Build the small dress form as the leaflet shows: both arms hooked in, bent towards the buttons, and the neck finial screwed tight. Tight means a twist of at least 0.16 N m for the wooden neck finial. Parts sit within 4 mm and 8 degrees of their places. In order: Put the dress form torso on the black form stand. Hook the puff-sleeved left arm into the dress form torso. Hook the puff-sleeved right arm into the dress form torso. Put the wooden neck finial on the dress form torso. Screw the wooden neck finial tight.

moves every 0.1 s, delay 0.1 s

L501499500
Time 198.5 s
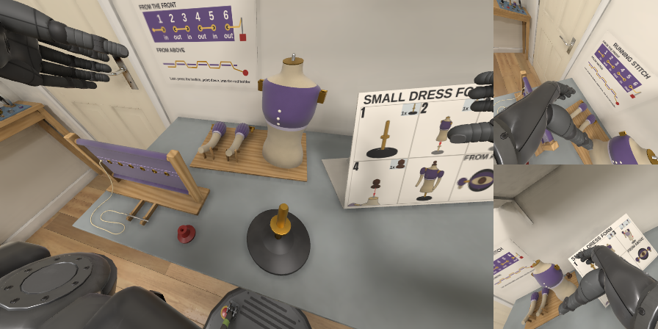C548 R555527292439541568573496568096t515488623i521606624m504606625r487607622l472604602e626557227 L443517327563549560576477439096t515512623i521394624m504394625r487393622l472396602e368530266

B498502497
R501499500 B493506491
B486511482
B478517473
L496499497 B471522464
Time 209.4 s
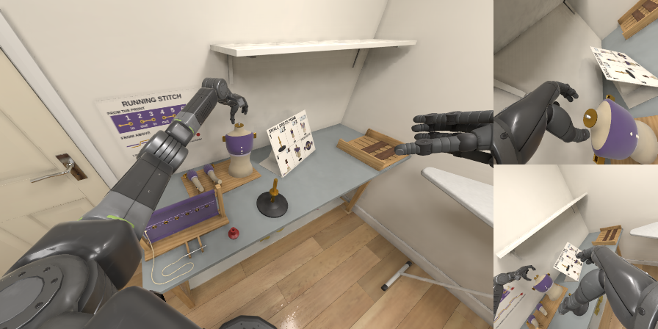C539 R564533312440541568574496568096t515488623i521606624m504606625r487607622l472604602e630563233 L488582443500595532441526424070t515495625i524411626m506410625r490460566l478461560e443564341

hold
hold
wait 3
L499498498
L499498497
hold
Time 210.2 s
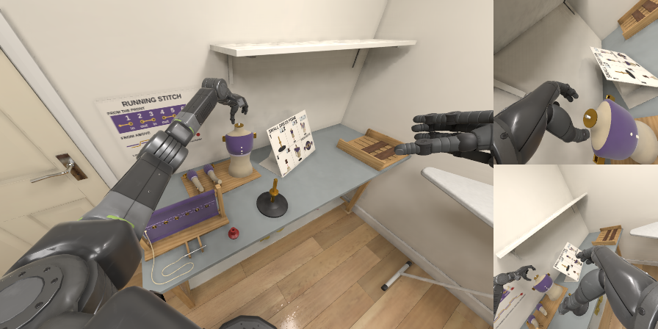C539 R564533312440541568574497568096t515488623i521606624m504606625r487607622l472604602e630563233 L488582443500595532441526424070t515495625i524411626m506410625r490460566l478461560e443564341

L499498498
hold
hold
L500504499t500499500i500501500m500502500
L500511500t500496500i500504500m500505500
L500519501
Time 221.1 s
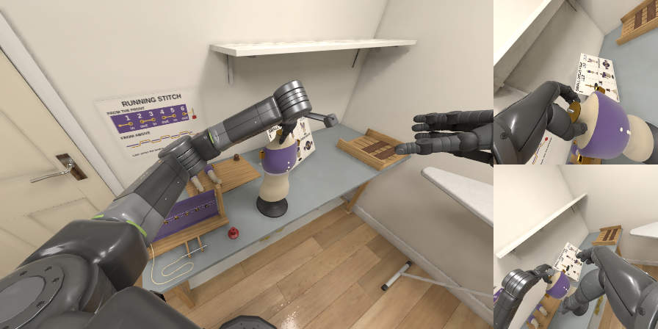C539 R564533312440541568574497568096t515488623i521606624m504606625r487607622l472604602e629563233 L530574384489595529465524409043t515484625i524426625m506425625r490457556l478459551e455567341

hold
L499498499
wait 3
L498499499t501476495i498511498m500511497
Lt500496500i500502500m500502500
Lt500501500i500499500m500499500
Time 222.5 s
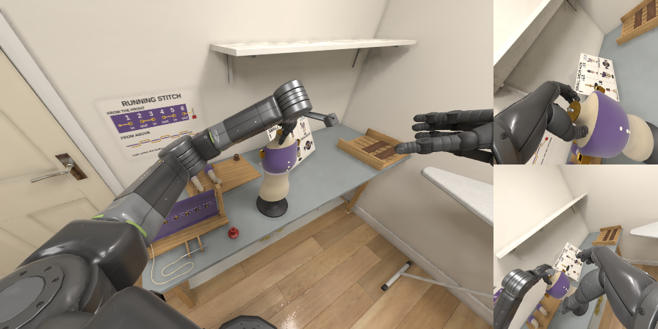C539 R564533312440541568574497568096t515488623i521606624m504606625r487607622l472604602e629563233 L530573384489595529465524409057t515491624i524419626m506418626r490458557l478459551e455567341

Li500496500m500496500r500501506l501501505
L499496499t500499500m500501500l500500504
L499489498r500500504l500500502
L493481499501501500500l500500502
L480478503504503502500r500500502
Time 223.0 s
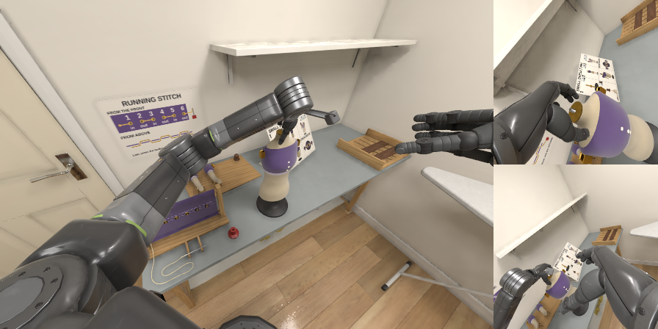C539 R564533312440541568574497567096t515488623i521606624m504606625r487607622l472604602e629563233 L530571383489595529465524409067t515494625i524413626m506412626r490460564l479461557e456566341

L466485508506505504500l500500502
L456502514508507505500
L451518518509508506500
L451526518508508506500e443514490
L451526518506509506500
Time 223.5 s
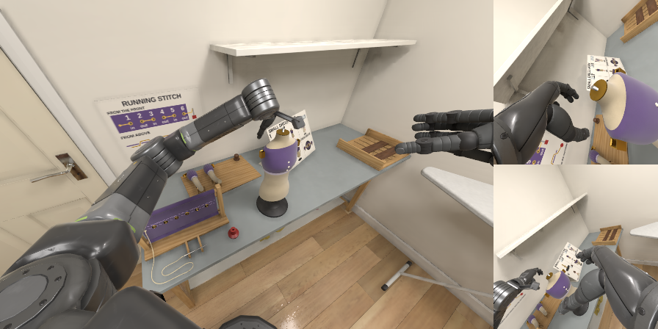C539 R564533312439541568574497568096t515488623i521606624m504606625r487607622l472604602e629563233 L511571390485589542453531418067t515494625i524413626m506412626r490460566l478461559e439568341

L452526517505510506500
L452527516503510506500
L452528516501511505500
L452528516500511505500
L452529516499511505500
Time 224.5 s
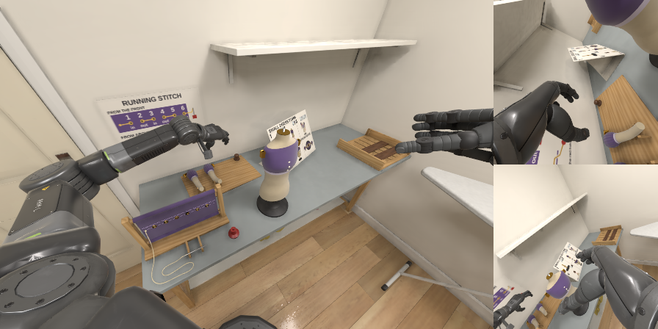C539 R564533312440541568574497568096t515488623i521606624m504606625r487607622l472604602e630563233 L463602407487587548422521441067t515494625i524413626m506412626r490460566l478461559e393570318

L457537507494505500500
L459538505494503499500
L460540503494502498500e494499493
L462541503494501498500
L464542504494501499500
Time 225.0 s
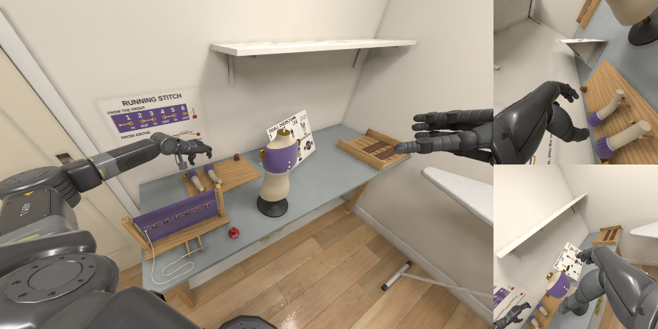C539 R564533312440541568574496568096t515488623i521606624m504606625r487607622l472604602e630563233 L441623410491591539418516444067t515494625i524413626m506412626r490460566l478461559e388570312

L470545503495501499500
L476543504496501499500
L484540504497500499500
L492529504
L497519502
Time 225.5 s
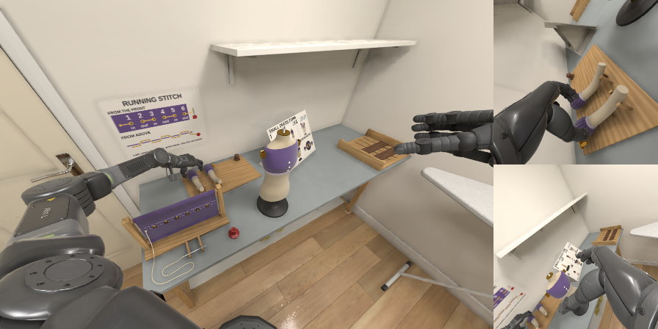C539 R564533312440541568574496568096t515488623i521606624m504606625r487607622l472604602e630563233 L428646412494595532418514444067t515494625i524413626m506412626r490460566l478461559e391578313

L500508501
hold
L500499499
hold
hold
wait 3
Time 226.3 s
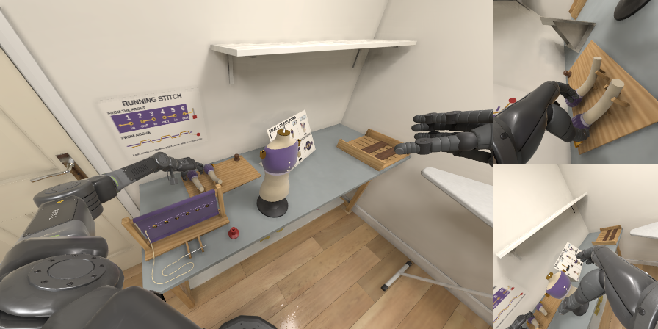C539 R564533312440541568574496568096t515488623i521606624m504606625r487607622l472604602e630563233 L427650413494594532418514444067t515494625i524413626m506412626r490460566l478461559e394582314

hold
L503498499
hold
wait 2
L501507501t500497500i500503500m500504500
L501516503t500492500i500509500m500510500
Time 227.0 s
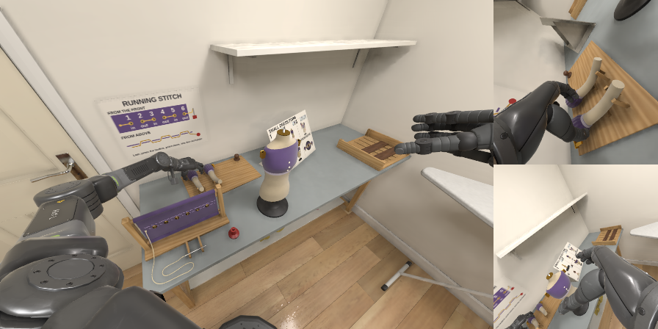C539 R564533312440541568574496568096t515488623i521606624m504606625r487607622l472604602e630563233 L427650413493594532418514444067t515494625i524413626m506412626r490460566l478461559e394582314

L501524505500501500500t500489500i500511500m500512500
L500525505t500489500i500510500m500505500
L500523503t500497500m500505500
L500517502t500497500
L500508501i499503499m500503499
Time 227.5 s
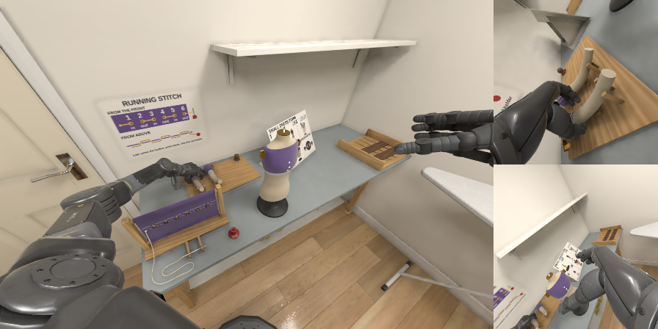C539 R564533312440541568574497567096t515488623i521606624m504606625r487607622l472604602e630563233 L427661415494595532418514444043t515482625i524425626m506423626r490460566l478461559e401590317

Lt500489498i499506499m500506498r500500498l501500498
L500498499t500498500i500501500m500501500r500500501l501500500
Lt500501500i500498501m500499501r500500501
Ll500500501
Lt500496500i500505500m500505500
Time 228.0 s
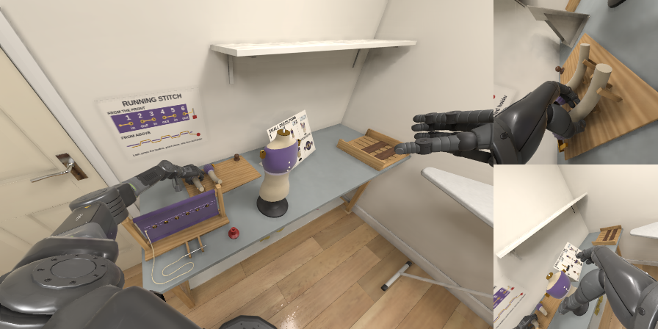C539 R564533312440541568574496568096t515488623i521606624m504606625r487607622l472604602e630563233 L427663416494594532418514444035t515478624i524428625m506427625r490460566l479461559e403592318

hold
Li500506500m500506500
Lt500496500i500506500m500505500
Lt500494499i500504499m500503499
Lt501480494i499510497m499509496r500500497l500500498
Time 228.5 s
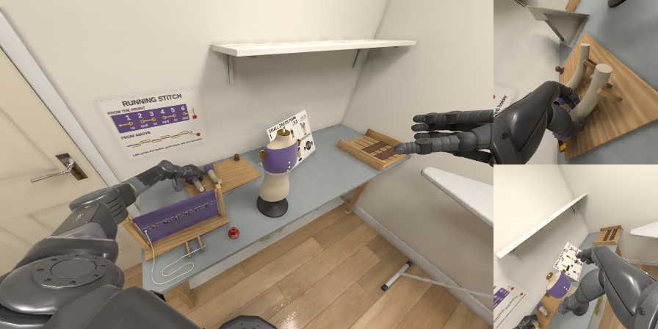C539 R564533312440541568574496568096t515488623i521606624m504606625r487607622l472604602e630563233 L427663416494594532418514444028t515476625i524433626m506432626r490460566l479461559e403592318

Lt503467487i498515494m499514493
Lt503464485i497517494m499516493r500500497l501500497
L500496499i497519493m500517493r500500497
L501491499l501499497e494492500
L501485499r500500497
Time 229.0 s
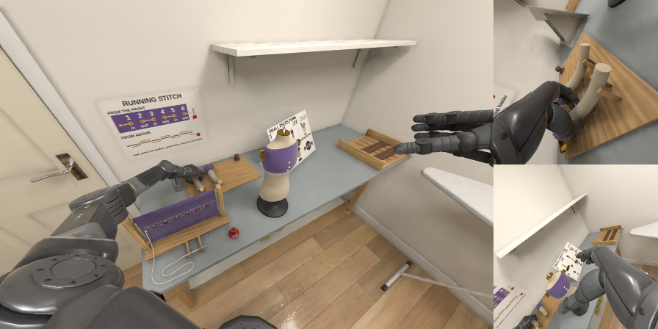C539 R564533312440541568574496568096t515488623i521606624m504606625r487607622l472604602e630563233 L427663416494594532418514444024t515473624i523434625m506434625r490460563l479461557e403592318

L500478499r500500497l500500498
L500474499i498519494l500500498
L501473498r500499497l500500498
L501477498
L500482499
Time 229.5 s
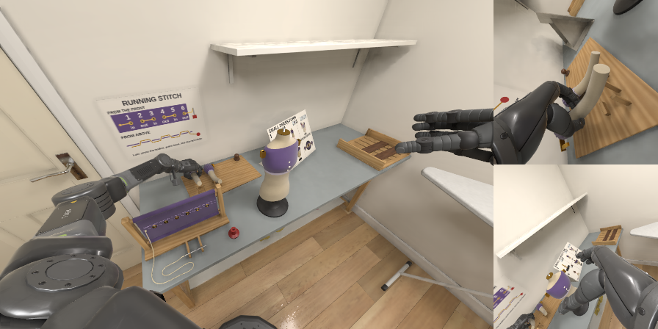C539 R564533312440541568574496568096t515488623i521606624m504606625r487607622l472604602e630563233 L427653416494594532418514444024t515473624i524434625m507434625r491460559l479460553e398585317

L500489499m498517493r499499499l500499499
L501494499
hold
L501497499t504465485r500499499l500499499
hold
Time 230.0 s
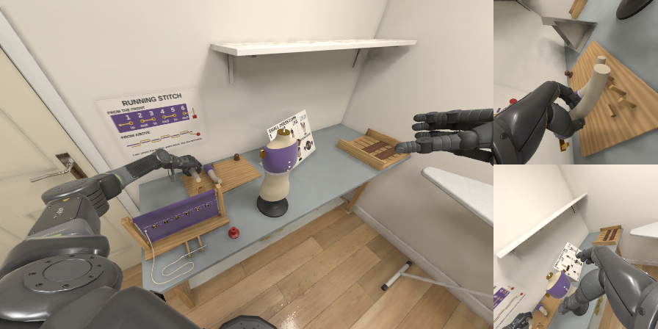C539 R564533312440541568574496568096t515488623i521606624m504606625r487607622l472604602e630563233 L427648416494594532418514444024t515473624i524434625m506434625r490458557l479459552e396582316

hold
hold
L505490499503501502500
L510481498505503503500
L517467496508504504500
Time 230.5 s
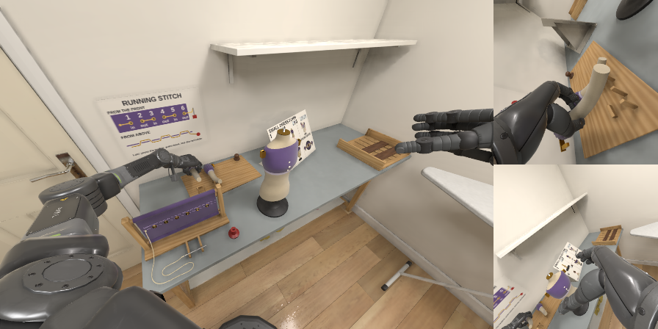C539 R564533312440541568574497568096t515488623i521606624m504606625r487607622l472604602e630563233 L429646416493594535417514446024t515473624i524434625m506434625r490457556l478458551e395581316

L522458494510505506500
L527452492511506507500
L530451490511507507500
L532451487512506507500
L534452485512506508500
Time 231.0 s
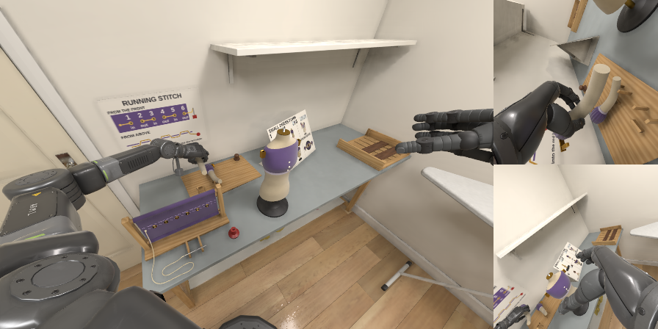C539 R565533312440541568574496568096t515488623i521606624m504606625r487607622l472604602e630563233 L441624413487585552411513457024t515473624i524434625m506434625r490457556l478458551e389572313

L535455483511505508500
L536456482511505507500e500490502
L537457480511505507500e501492503
L538459478510504508500
L539463475509504508500
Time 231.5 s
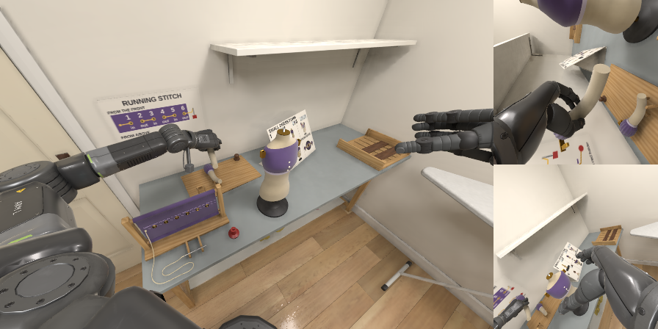C539 R564533312440541568574496568096t515488623i521606624m504606625r487607622l472604602e630563233 L459601405482570569406508467024t515473624i524434625m506434625r490457556l478458551e387566312

L540463474510503507500
L540465472509503507500
L541467472509503507500
L541469470508502507500
L541470469508502507500
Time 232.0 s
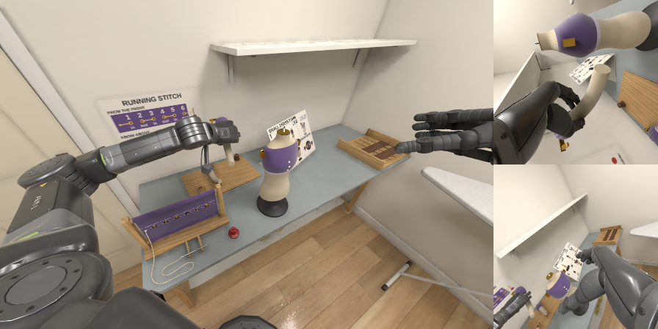C539 R564533312440541568574496567096t515488623i521606624m504606625r487607622l472604602e630563233 L480583392478555580404500473024t515473624i524434625m506434625r490457556l478458551e394568320

L541471469508502507500t505465485i497519493
L542472469508501507500
L544474469509501507500
L545476470510501507500e556492525
L547479472511500507500e561490522
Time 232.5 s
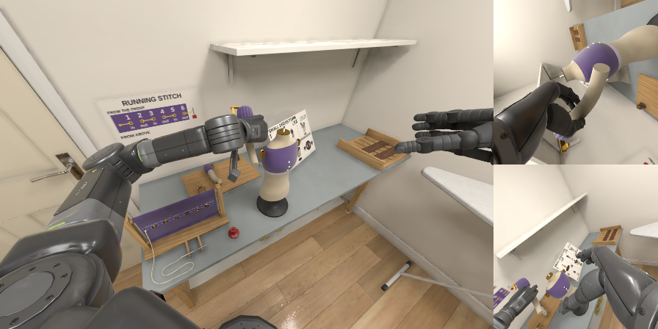C539 R564533312440541568574497567096t515488623i521606624m504606625r487607622l472604602e630563233 L501568376474539588403492475024t516473624i524434625m506434625r490457556l478458551e415569333

L549482474511500507500e565490518
L552490477513499507500e567493513
L555496482515498507500
L555507489516497506500
L554517497517496505500
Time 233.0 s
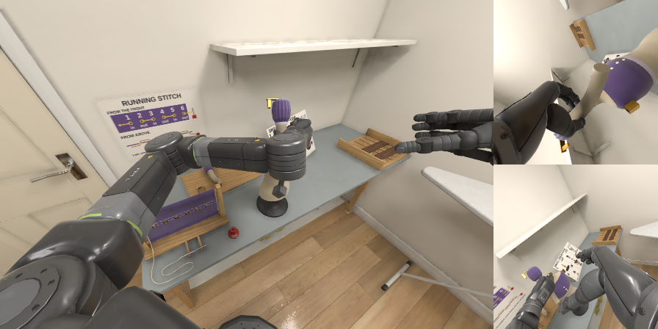C539 R564533312440541568574497567096t515488623i521606624m504606625r487607622l472604602e629563233 L528562366468515594406486470024t516473624i524434625m506434625r490457556l478458551e447564342

L549528506517495504500
L543535513516495503500
L539541518516495502500e539518486
L536543521515495501500
L533543525515496501500
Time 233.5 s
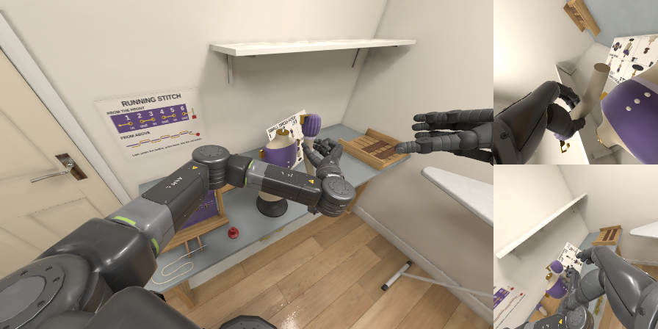C539 R564533312440541568574497567096t515488623i521606624m504606625r487607622l472604602e629563233 L552577371459485590410491457024t516473624i524434625m506434625r490457556l478458551e474571337

L528543529514496501500
L517537533511497501500e527527477
L506530535508498500500e518528479
L494523537504499500500e506523487
L488517535502500500500
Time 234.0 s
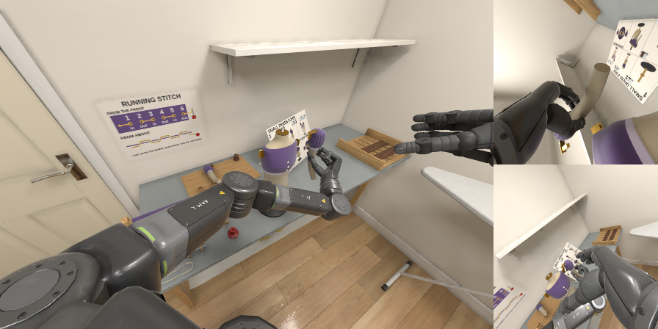C539 R564533312440541568574497567096t515488623i521606624m504606625r487607622l472604602e629563234 L562595386452466581414500450024t516473624i524434625m506434625r490457556l478458551e490584325

L485512529500500500500
L487507521
L491503512
L495501506
hold
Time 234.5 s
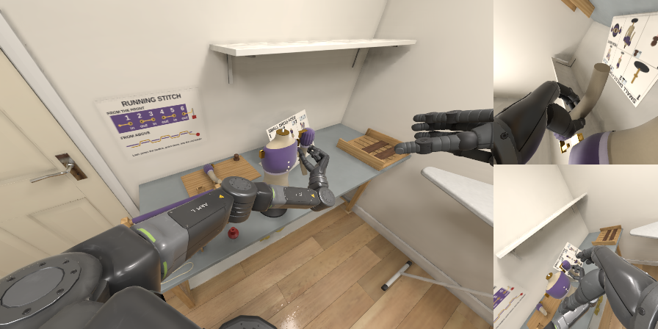C539 R564533312440541568574497568096t515488623i521606624m504606625r487607622l472604602e629563233 L558599397452465581414501449024t516473624i524434625m506434625r490457556l478458551e490588324

Lt503465485i497520493m500515494
hold
hold
hold
hold
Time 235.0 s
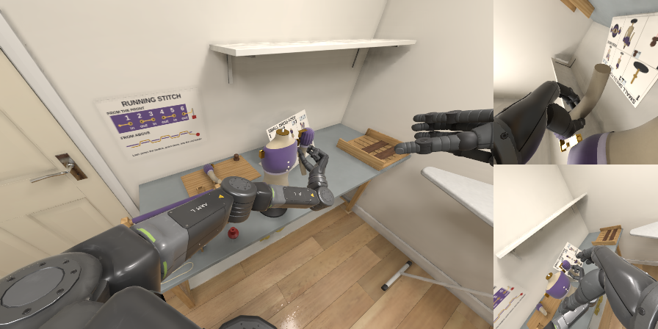C539 R564533312440541568574497568096t515488623i521606624m504606625r487607622l472604602e629563233 L558600397452466581414500449024t516473624i525434625m507434625r490457556l478458551e490588324

hold
L496498500
hold
hold
L498499499
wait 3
L499501500
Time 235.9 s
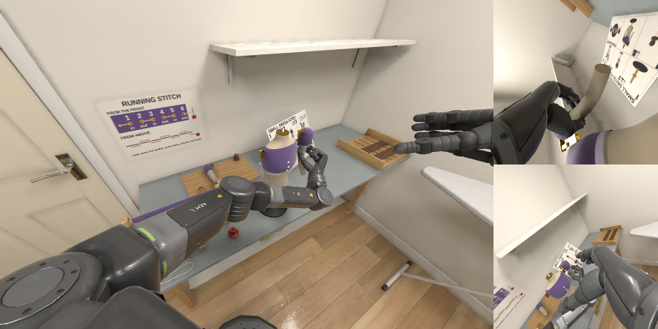C539 R564533312439541568574497568096t515488623i521606624m504606625r487607622l472604602e629563233 L557600397452466581414500449024t516473624i525434625m507434625r490457556l478458551e489588324

L498503500
L498504500499499500500
L498504500
L499504500
L498504500
